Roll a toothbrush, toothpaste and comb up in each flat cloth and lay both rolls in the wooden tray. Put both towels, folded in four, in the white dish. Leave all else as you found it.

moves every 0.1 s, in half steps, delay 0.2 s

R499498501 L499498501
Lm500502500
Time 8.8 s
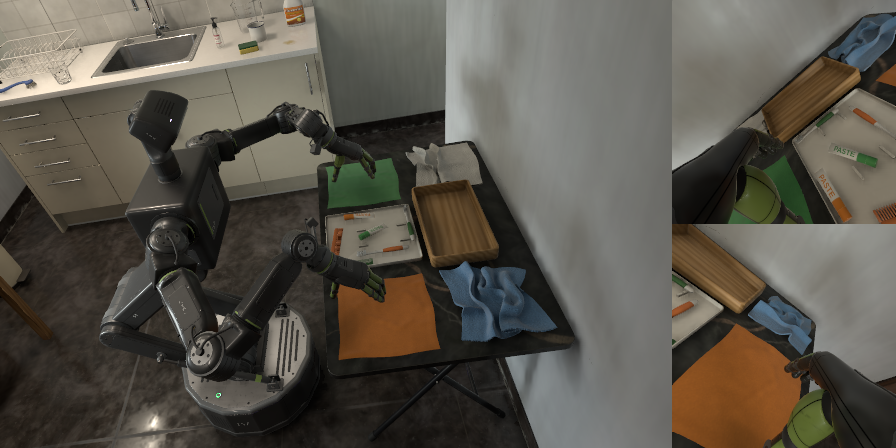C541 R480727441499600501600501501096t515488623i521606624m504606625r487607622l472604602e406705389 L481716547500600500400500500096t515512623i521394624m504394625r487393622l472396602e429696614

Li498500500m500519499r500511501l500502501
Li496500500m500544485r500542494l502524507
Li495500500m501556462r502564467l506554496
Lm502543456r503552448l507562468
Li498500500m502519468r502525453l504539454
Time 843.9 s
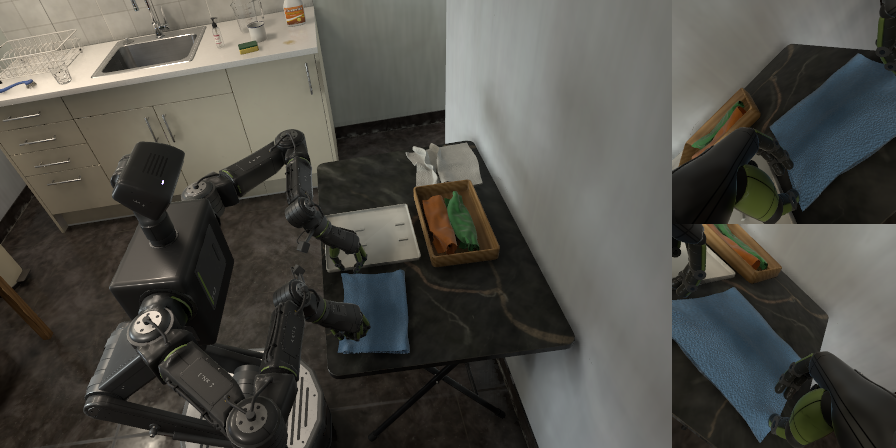C541 R473741424500600500598500518025t515527625i523566625m506566625r490540566l479539559e439690341 L474740478500600500401500511024t515473624i524434626m506433625r490459566l479460560e437689557

R500498500
hold
R499496499 L497496500500502500500t500506500i500494500m500494500
R495488490499498499500e490488490 L503490497500514500500t500518500i500482500m500482500e495488506
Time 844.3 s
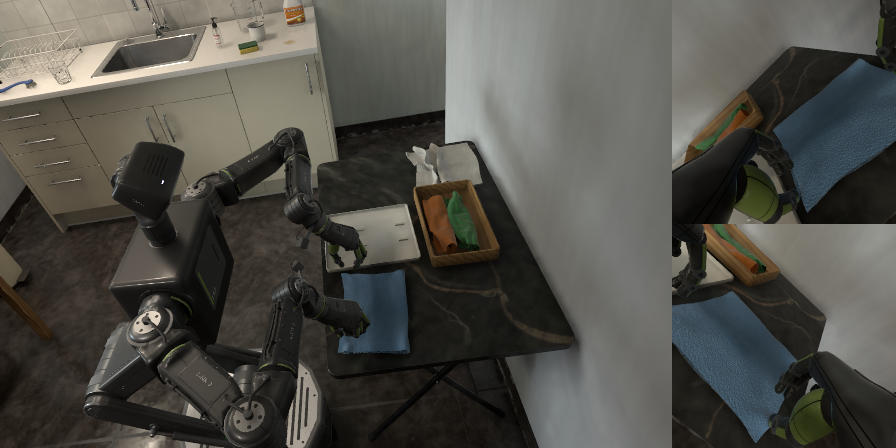C541 R473740423499600500598500518025t515527625i523566625m506566625r490540566l479539559e439690341 L474739478500600500401500511024t515473624i524434626m506433625r490459566l479460560e437688557

R497478480499494499500e481484479 L507482493500526500500t500529500i500472500m500472500
R497474477500492500500e475488474 L508480491500530500500t500525500i500476500m500476500
R498474476500494500500e474488472 L508482491499530499500
R498476476500494500500 L508484491499530499500i500495499
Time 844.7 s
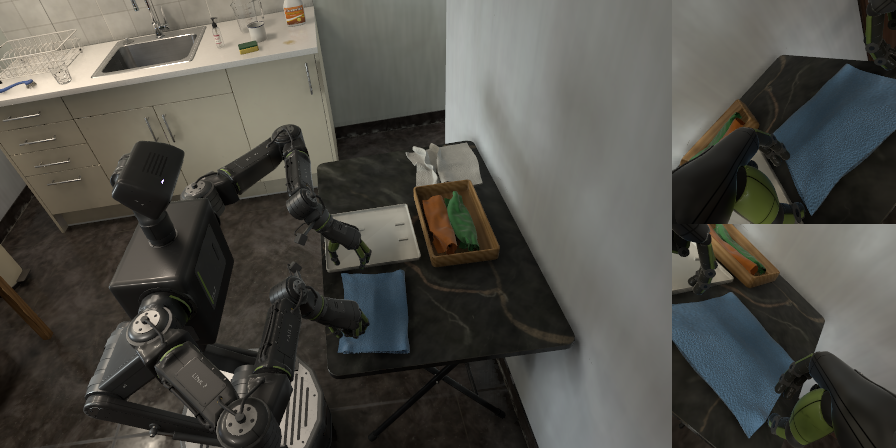C541 R473736420500600500598500521025t515527625i523566625m506566625r490540566l479539559e436687338 L475736477500600500404500527075t515498625i524408626m506408626r490459566l479460560e436686559

R497476477500494500500 L510484487500530500500
R495478479500492500500 L511488486500530500500
R495480479500492500500 L509492484500530500500
R497482480501492499500 L508494486500530500500
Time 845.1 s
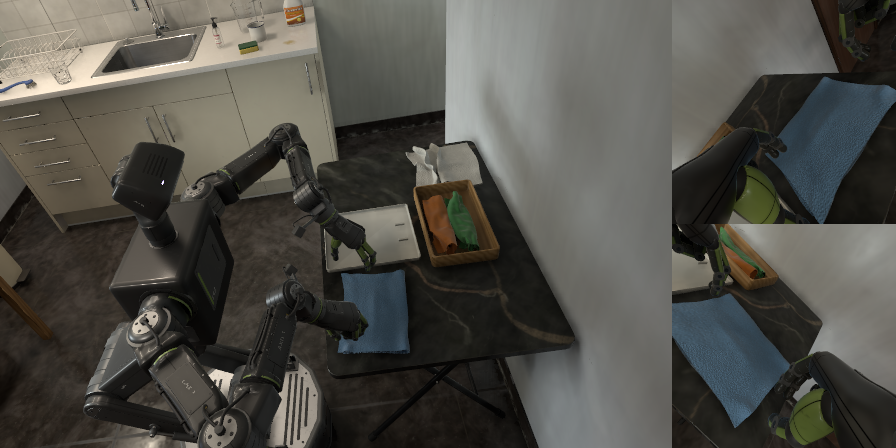C541 R472732415500600500596500526025t515527625i523566625m506566625r490540566l479539559e430685333 L478734474500600500412500548085t515504624i524403625m506403626r490459566l479460560e434685560

R497482480501492499500 L509494484500530500500
R497482480500492500500 L508498483497532500500
R495482482500492500500 L509500481497534500500
R495484482500492500500 L511502480500534500500e514498485
